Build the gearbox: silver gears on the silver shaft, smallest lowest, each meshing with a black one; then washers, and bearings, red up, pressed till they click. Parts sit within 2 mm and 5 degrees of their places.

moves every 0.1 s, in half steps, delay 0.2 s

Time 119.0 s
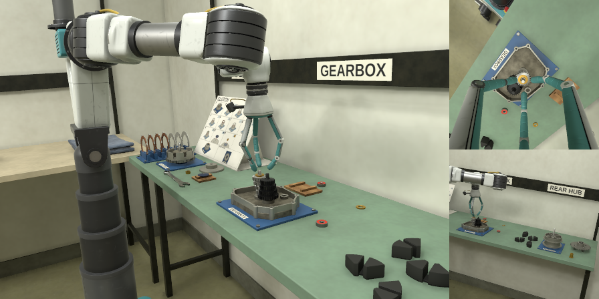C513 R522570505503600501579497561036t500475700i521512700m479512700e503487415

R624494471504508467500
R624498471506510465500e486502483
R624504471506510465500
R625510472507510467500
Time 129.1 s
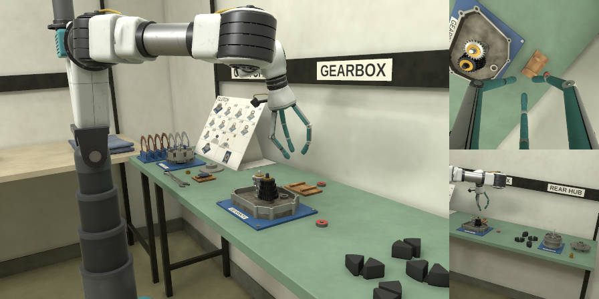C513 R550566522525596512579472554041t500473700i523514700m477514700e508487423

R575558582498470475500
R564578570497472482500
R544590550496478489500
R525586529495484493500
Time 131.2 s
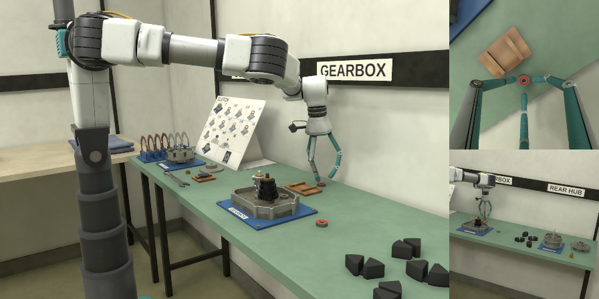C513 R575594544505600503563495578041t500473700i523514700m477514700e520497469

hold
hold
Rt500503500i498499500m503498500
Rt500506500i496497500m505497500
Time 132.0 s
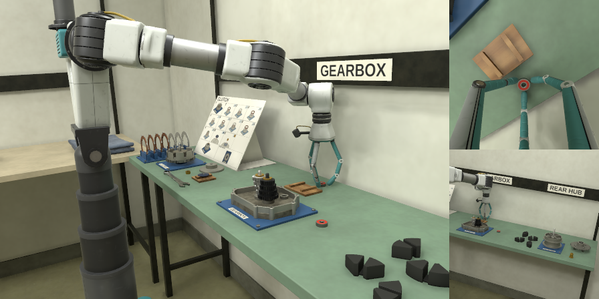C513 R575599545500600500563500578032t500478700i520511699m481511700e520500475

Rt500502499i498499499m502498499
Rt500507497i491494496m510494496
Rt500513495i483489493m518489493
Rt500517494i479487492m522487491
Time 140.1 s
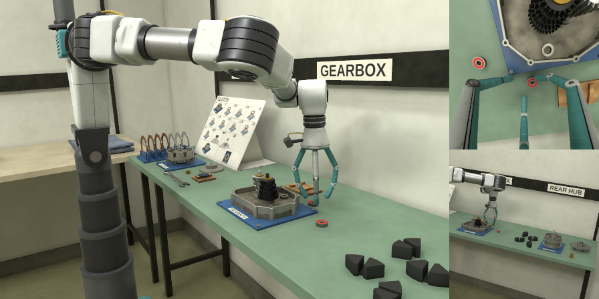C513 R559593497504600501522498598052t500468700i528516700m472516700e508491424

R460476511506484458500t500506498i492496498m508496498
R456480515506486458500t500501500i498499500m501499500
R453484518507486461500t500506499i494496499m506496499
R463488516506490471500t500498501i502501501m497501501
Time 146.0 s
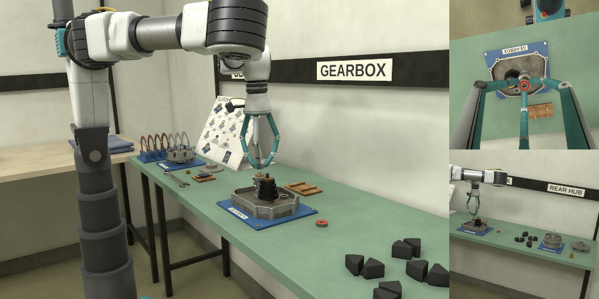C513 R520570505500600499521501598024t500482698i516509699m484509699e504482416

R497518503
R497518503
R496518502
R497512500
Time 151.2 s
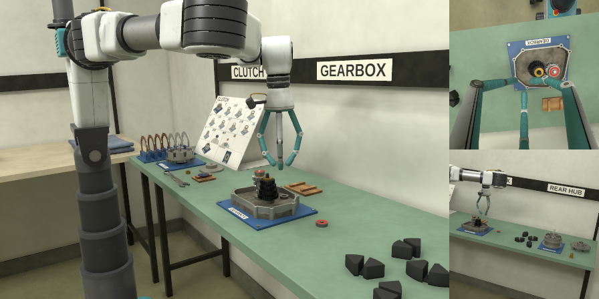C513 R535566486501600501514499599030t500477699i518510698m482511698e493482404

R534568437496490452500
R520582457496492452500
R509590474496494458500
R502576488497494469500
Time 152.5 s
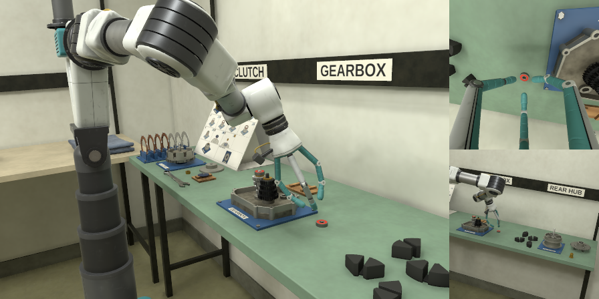C513 R549586468538592499505500600040t500473700i523513699m477513700e481487394

R534528503501500548500
R526534503503500547500
R515540504501500533500
R507542504
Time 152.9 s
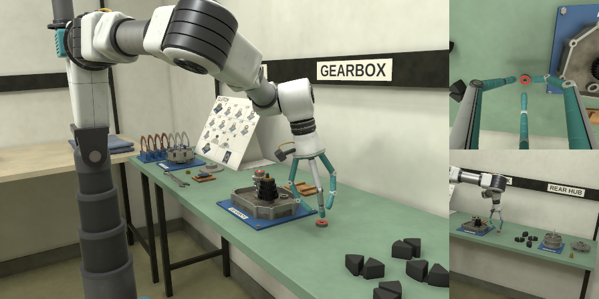C513 R554592467515599499505500600041t500473700i523513699m477513700e490486401

R499530502
hold
hold
Rt500503500i498499500m503498500
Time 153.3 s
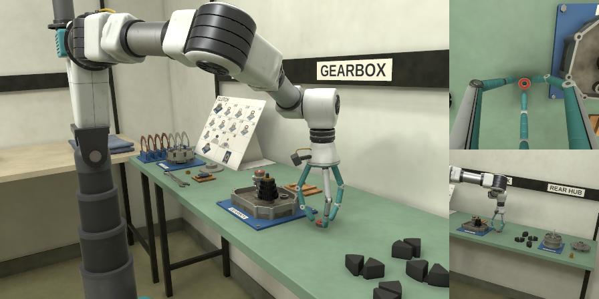C513 R556599468500600500505500600041t500473700i523513699m477513700e496488408

R497498500500500500500t500505500i496498500m505497500
Rt500505500
Rt500505500i496498500m505497500
Rt500505500i496498500m505497500
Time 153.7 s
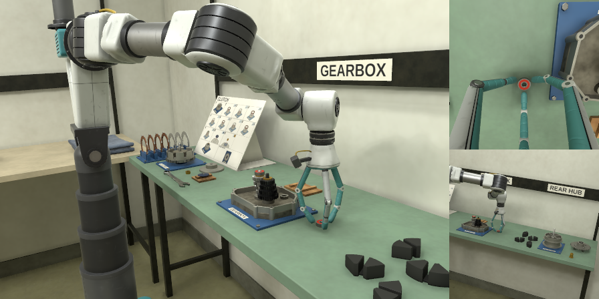C513 R556599468501600500505500600036t500476700i522512699m480512700e497488408

Rt500505500i496498500m505497500
Rt500502499i499499499m502499499
Rt500507497i491494496m510495496
Rt500513495i483490493m517490493
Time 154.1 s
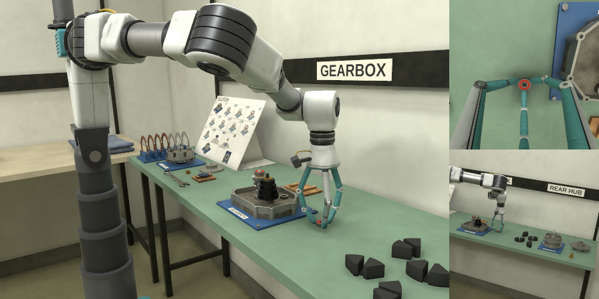C513 R556599468500600500505500600027t500480700i518511700m484509700e497488408

Rt500517494i478487492m521488491
Rt500516495
hold
hold
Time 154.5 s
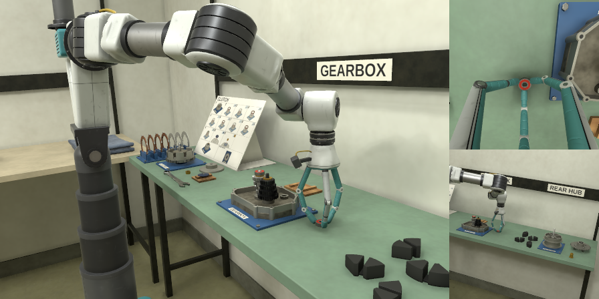C513 R556599468500600500505500600024t500482699i518511699m486508699e497488408

R497480500
R497460500
R496426502505500497500
R492400504512496495500
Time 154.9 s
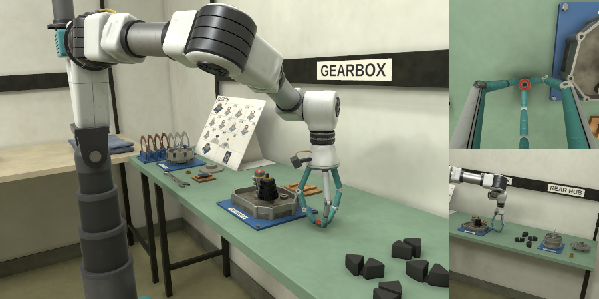C513 R556599468500600500505500600024t500482698i518511699m486508699e496488408

R482376509523494491500
R470364517532490487500
R449370533533488486500
R432386553527486486500
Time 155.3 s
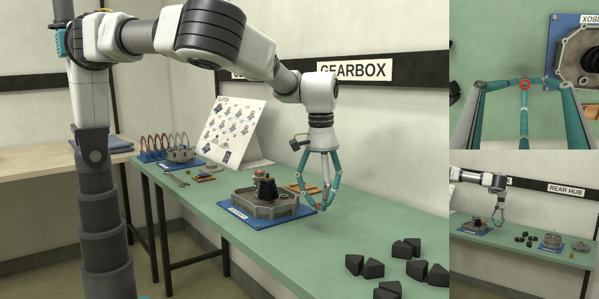C513 R555585469503600506503494600024t500482698i518511699m486508699e491485402

R413420578508484494500
R402450598487484502500i479486492m519490493
R396480608471484510500e579492561
R399498608466488513500e598488582
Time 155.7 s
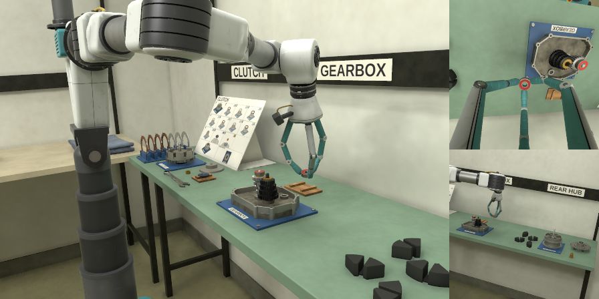C513 R544565478509597521494480598024t500482698i518511699m486508699e482482394

R415518588470490511500
R437532562478494510500
R462530533
R481518513495498503500
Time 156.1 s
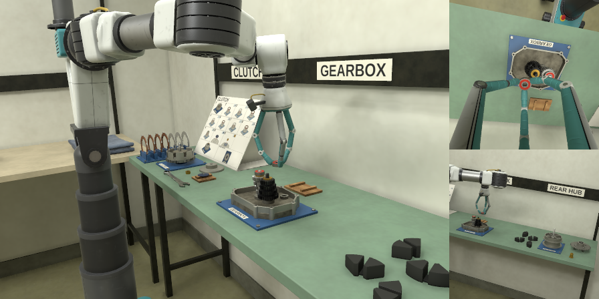C513 R530565492503600505488495599024t500482698i518510699m486509699e494481404

hold
hold
R499498502
hold
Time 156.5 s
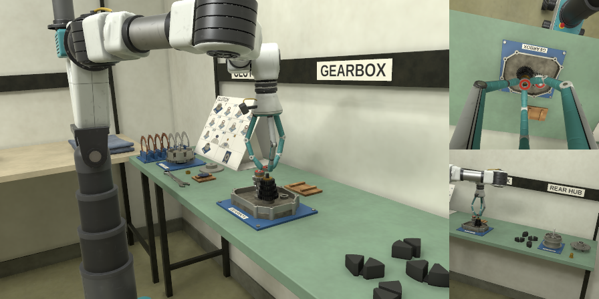C513 R526569496500600500487500599024t500482698i518510699m486509699e499482410

hold
R496504502
R495510503
R493516502
R496518502
R497518500
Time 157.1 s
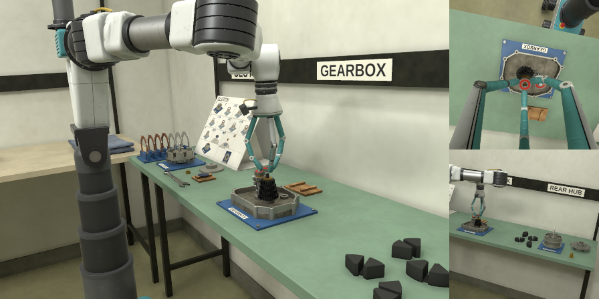C513 R526570496500600500486500599024t500482698i518510699m486509699e499482410

R497518500
R497512500
Rt501514496
hold
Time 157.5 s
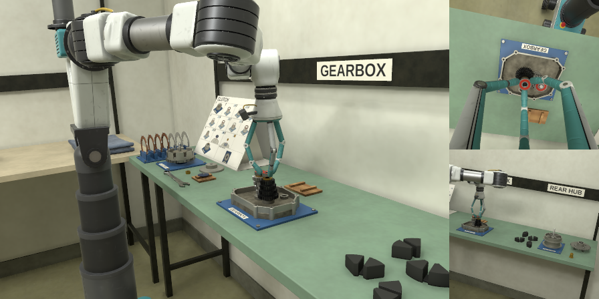C513 R525573496500600500486500599024t500482698i518510699m486509699e499483410

hold
R497500500t501526490i464479482m532482484
R497502500t501540482i448470468m548473471
R496508502t501542480i446468465m551471468
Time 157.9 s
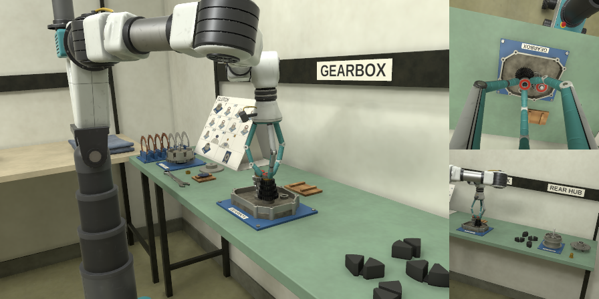C513 R525574496500600500486500599024t500482699i518510699m487509699e499483410

R496514502t501541480i446467464m550472467
R496522502t501540481i446465464
R496526502t501540481i447466465m551474468
R496530502t501541481i448465466m550475469
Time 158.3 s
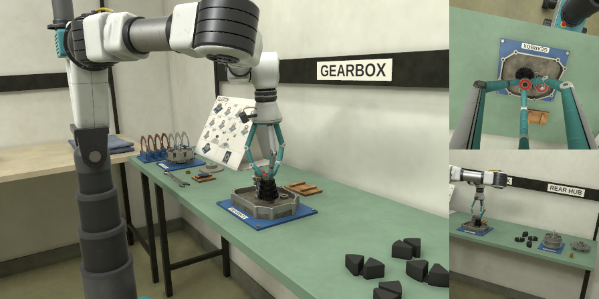C513 R525575496501600500486500599021t500484697i517512698m487506698e499484410

R494530500t500542480i448467468m550473468
hold
hold
R494524500
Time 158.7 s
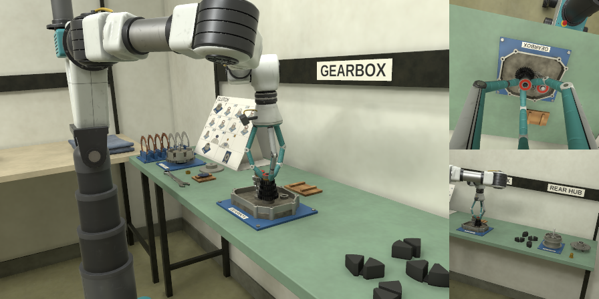C513 R526576496501600501486500599020t500484697i516513698m488504697e500484411

hold
R494524500499502502500
hold
R494522500
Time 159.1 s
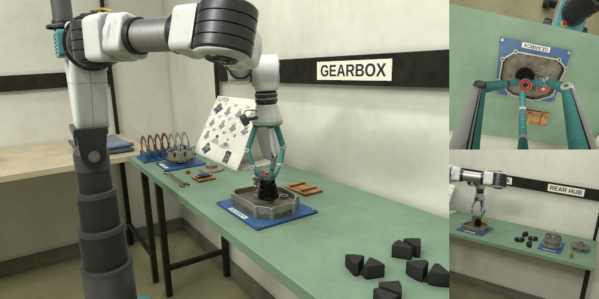C513 R526576496501600501486499599020t500484697i515514698m487502697e499484411

R494510500
R493500502
R493494502
R493490502
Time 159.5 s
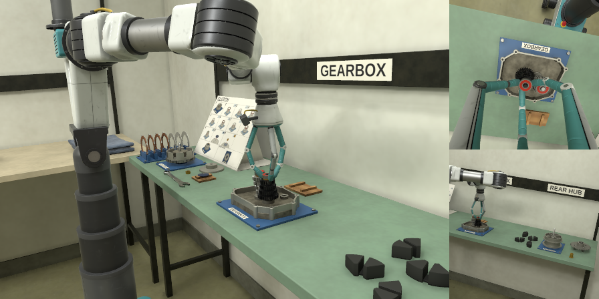C513 R526576496500600501486499599020t500484697i514515698m487502697e499484411

R493490502
R495490503
hold
hold
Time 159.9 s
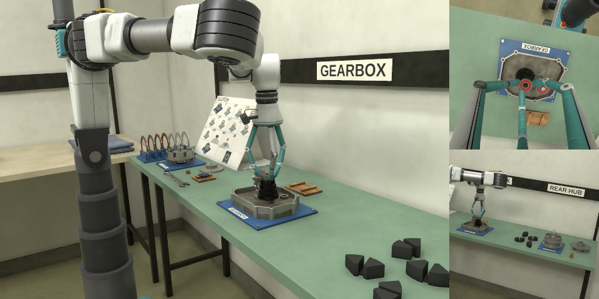C513 R526576496500600500486500599020t500485697i514516698m486502697e499484411

R495494503t500538482i455465471m548479471
R495496503t500526490i467475484m535486484
Rt500509497i489491496m513495496
Rt500499500i501500500m500501500
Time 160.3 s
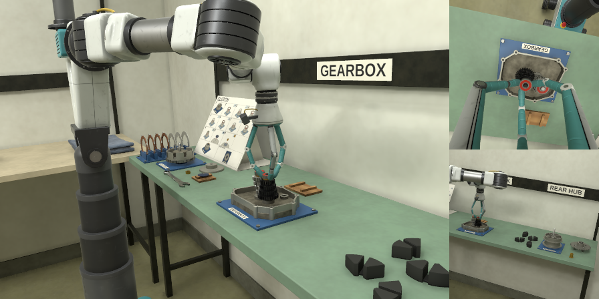C513 R526576496500600500486500599021t500484697i513516698m486501697e499484411

Rt500499500i501501500m500501500
Rt500499500i502501500m500501499
Rt500499499i502502500m500501499
Rt500495500i506503500m495504500
Rt500488501i512503501m490511501
Rt500489502i515503501m490511501
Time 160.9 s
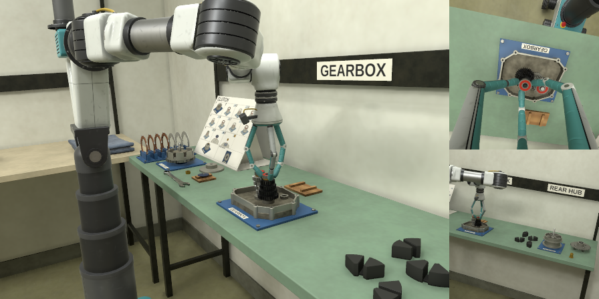C513 R525576496500600500487500599026t500481697i515516698m483503697e499484411

Rt500494502i514502502m494508502
Ri504499501m499503501
Ri497498501
Ri495498500
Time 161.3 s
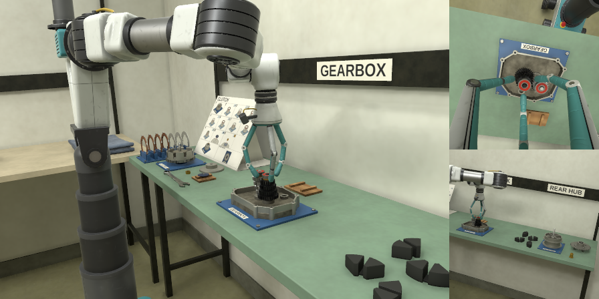C513 R525576496500600500487500599051t500469699i529518699m473514699e499484411

hold
hold
R497472500
R498444499504500498500t500497500i502501500m498502500
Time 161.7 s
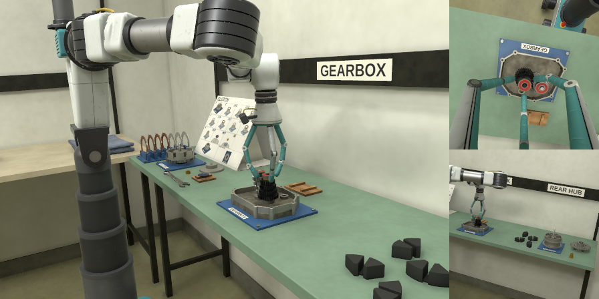C513 R525576496500600500487500599048t500470699i527516700m474515699e499484411

R502412494515500494500t500491500i507504500m493504500
R507400488527500489500t500489500i509505500m491505500
R522404477536500486500
R538420467540500484500m496502500
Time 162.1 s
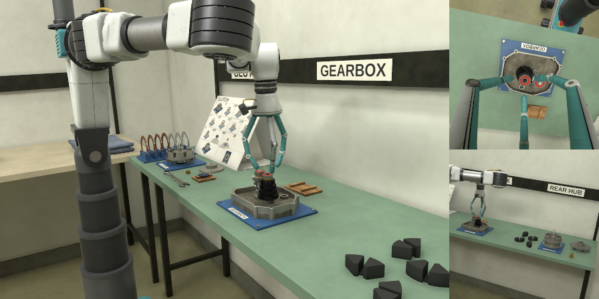C513 R526567496502600504487496599058t500464699i531518700m470518699e497482408

R563444456538500485500
R579468449534500487500
R581484451523500491500
R573494457
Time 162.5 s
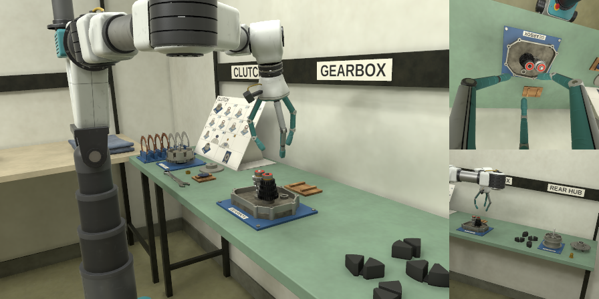C513 R534555492510596526486476596069t500459699i536521700m464520699e483481395

R548496475
hold
R504498498500500497500
hold
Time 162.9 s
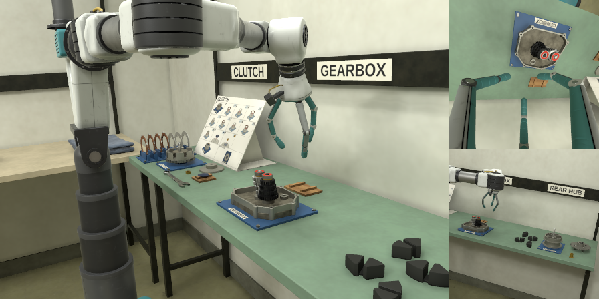C513 R545554486512594533485469594070t500459699i536521700m464520699e478481391

R497498500
hold
R488502508497498500500t500506500i495497500m505497500
R468512520490492502500t500511500i490494500m510495500
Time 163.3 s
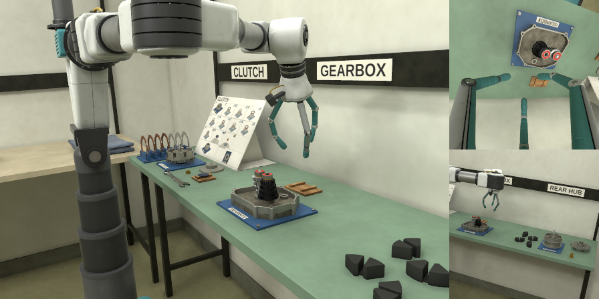C513 R545554486513593533484469594070t500459699i536521700m464520699e477481391

R447522531480486502500t500512500i489494500m510494500
R434532541471478504500t500503499i496498499m504498499
R430538546466474506500t500508498i490494497m510494497e565496547
R430544546464470509500t500501500i499499500m501500500e573494559
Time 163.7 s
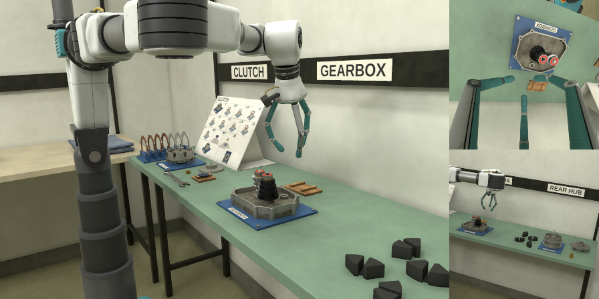C513 R541556488511595528480475595048t500470699i526515700m473515700e479481393

R437552541464472509500t500507500i492495499m507496499
R443564536465472510500t500499502i503501502m498501502
R456568528472478508500t500504499i495497499m505497499
R472562518t500498500i504502501m497502501
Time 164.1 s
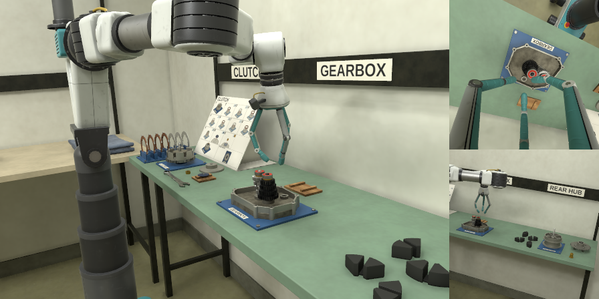C513 R530564494504599509466492594037t500474699i521512699m479512698e491481402

R485546508
Rt500497501
hold
hold
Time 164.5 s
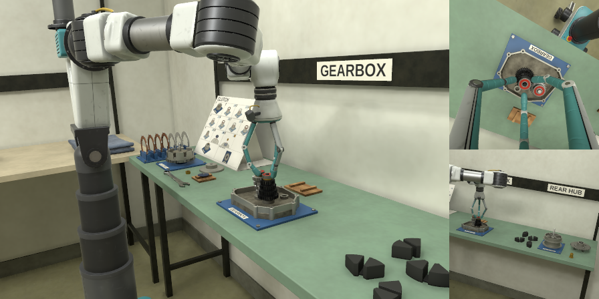C513 R525574496500600500459500591040t500473699i523513699m477513699e499483410

Rt500505500i496498500m504498500
R497498500
Rt500505500i496498500m504498500
Rt500505500i496498500m504498500
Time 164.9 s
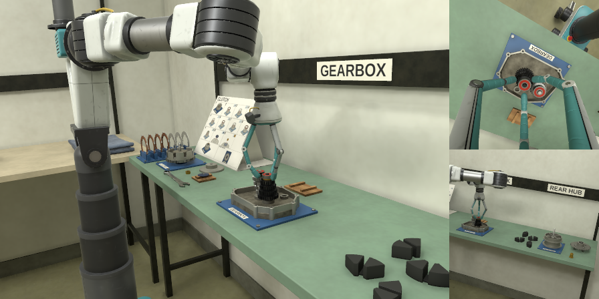C513 R525575496500600500459500591038t500475699i522513699m478513699e499484410

Rt500505500i496498500m503498500
Rt500505500i496497500m504498500
Rt500500499i500500499m503498500
Rt500499500m500500501
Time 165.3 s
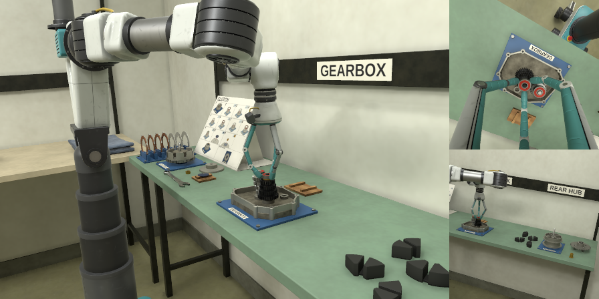C513 R525575496500600500459500591027t500481700i518511700m483510699e499484410

Rt500507498i491495497m507496498
Rt500513497i484491495m513492495
Rt500509497i489493497m509494496
Rt500509497i488492496m511494496
Rt500511496i486491495m513493495
Rt500512497i485490495m514492495
hold
Rm514493495
hold
R499494502
R499492502
hold
Rt500512496i484489494m515492494
Rt500514496i482488493m517491494
Rt500515495i479486492m519490493
Rt500516494i478486491m520489492
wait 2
R497496503
Rt500508498i489493497m510495497
Rt500500501i500500501m500500501
Rt500499500i501501500m499501500
Rt500499500i501501500m498501500
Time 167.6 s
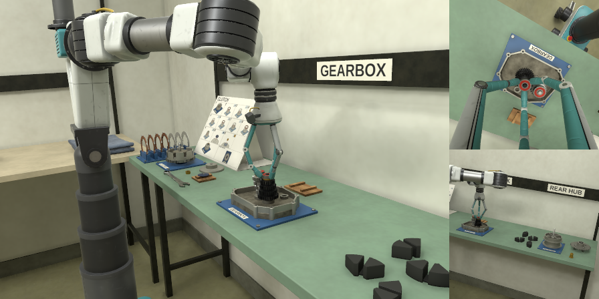C513 R525575496500600500459500591024t500483699i517511699m485509699e499484410

R497498500t500499499i501501499m498501499
Rt500498499i502501499m497501499
Rt500492500i506503500m493504500
hold
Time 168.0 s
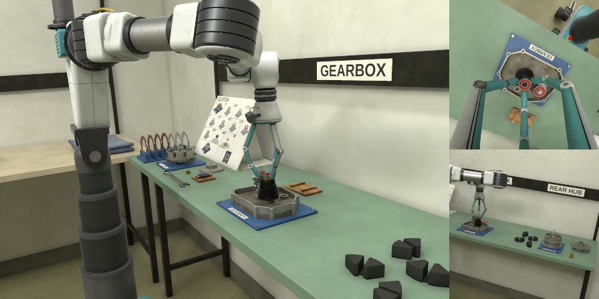C513 R525575496500600500459500591030t500480699i520512700m482510699e499483410

Ri503501501
Ri501500500
R497484500
R497458500503502500500
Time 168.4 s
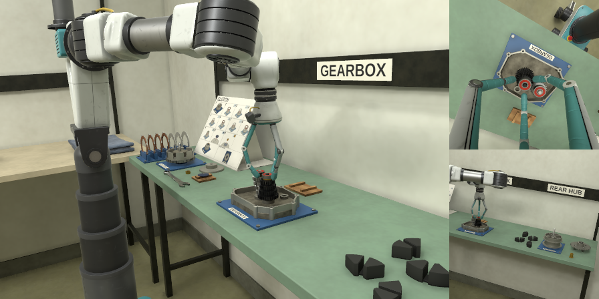C513 R525575496500600500459500591043t500472699i525515700m476514699e499484410

R497430497510506495500t500494500i505502500m495503500
R499412492519514490500t500489500i509505500m490506500
R505410481527520486500t500488500i510506500m489506500
R515418470531524485500t500492500
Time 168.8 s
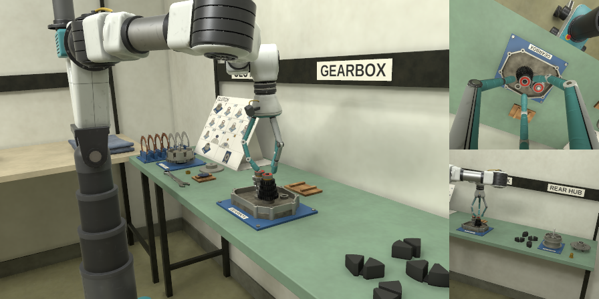C513 R525568496502600503460498592049t500469699i527515700m474515699e498482409

R528434458533526486500
R541456443532526487500
R550474435526524491500
R553488434517520496500
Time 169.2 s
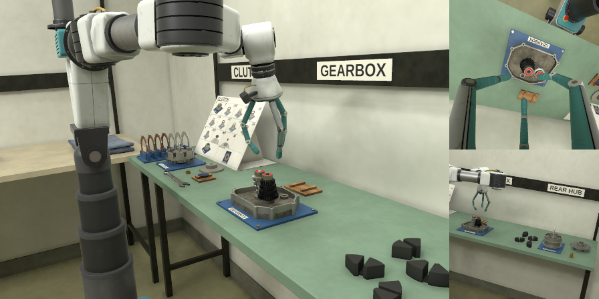C513 R529556492511598519472485595069t500459699i535520700m465520699e485481397

R543494450508516499500
R526498472
hold
hold
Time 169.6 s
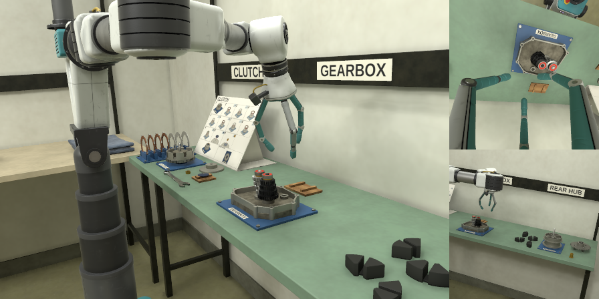C513 R537553483516595527483476595069t500459699i535520700m465520699e473482389

hold
hold
hold
hold
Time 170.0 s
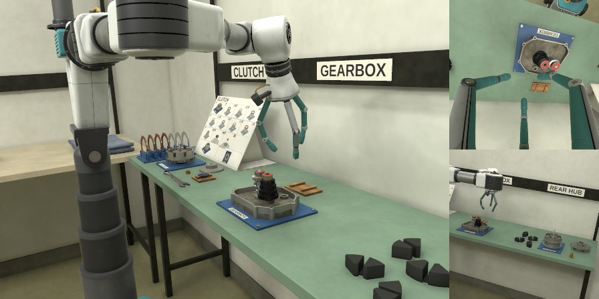C513 R538553482516595527484476596069t500459699i535520700m465520699e473482388

hold
hold
hold
hold
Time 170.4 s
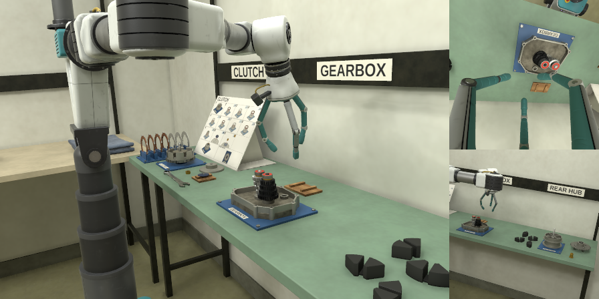C513 R538553482516595527484476596069t500459699i535520700m465520699e473482388

done
